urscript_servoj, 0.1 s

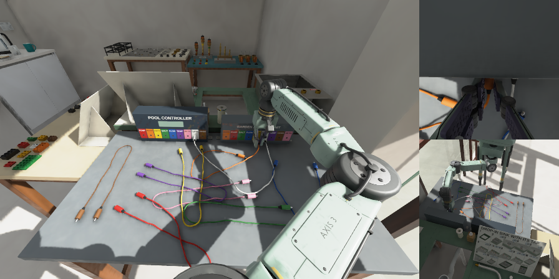R joints 58 98 -85 75 96 -95 18, 801 -207 50, 3 1 -100, 0 -100 -1, 13. Torso joints 594. Base. Camera 241 2 515, 77 2 -63, 2 -100 0
servoj([1.0168, 1.7138, -1.4792, 1.3140, 1.6835, -1.6629, 0.3094])
rq_move(227)
set_torso([0.594])
set_base([0.000, 0.000, 0.0000])

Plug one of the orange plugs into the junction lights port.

servoj([0.9910, 1.7123, -1.4808, 1.2741, 1.6763, -1.6647, 0.2948])
rq_move(255)
set_base([0.000, 0.000, -0.0006])
